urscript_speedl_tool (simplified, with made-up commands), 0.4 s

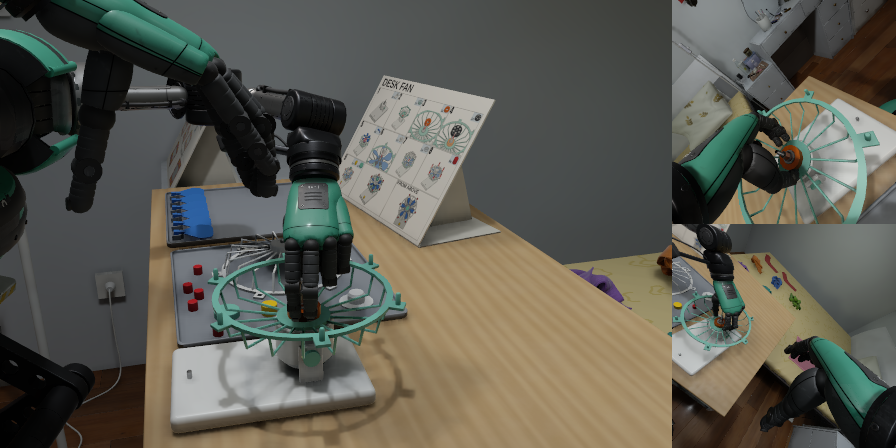R -114 120 409, 0 100 0, 92 0 40, 96, tips 15 -12 123, 21 106 124, 4 106 125, -13 107 122, -28 104 102. L -40 330 652, -1 100 0, -4 0 100, 45, tips 15 -17 125, 24 -78 125, 6 -77 125, -10 -40 64, -22 -40 56. Base. Camera 442, 0 34 94, 100 1 0

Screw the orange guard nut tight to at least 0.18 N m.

right: speedl(in_tool([0.000, 0.000, 0.000, 0.00, 0.00, 0.00]), a=5)
right: rq_move(0)
right: set_thumb([0.000, 0.000, 0.000])
right: set_index([0.000, 0.000, 0.000])
right: set_middle([0.000, 0.000, 0.000])
right: set_ring([0.000, 0.000, 0.000])
right: set_little([0.000, 0.000, 0.000])
left: speedl(in_tool([0.000, 0.000, 0.000, 0.00, 0.00, 0.00]), a=5)
left: rq_move(134)
left: set_thumb([0.003, -0.014, 0.000])
left: set_index([0.000, 0.007, -0.001])
left: set_middle([0.000, 0.007, 0.000])
left: set_ring([0.000, 0.000, 0.002])
left: set_little([-0.001, 0.001, 0.007])
set_base([0.000, 0.000, 0.000])
